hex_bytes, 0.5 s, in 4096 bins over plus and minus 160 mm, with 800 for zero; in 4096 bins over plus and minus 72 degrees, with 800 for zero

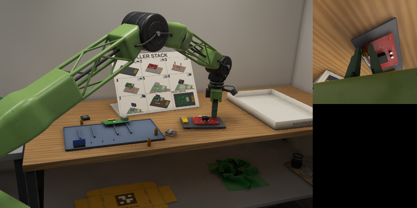R 274 557 1421, 0 100 -1, -13 -1 -99, 21. Base. Camera 1402, 1 33 94, 100 -2 0

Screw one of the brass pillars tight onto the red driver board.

7FF80080080580C87DEFF800800800
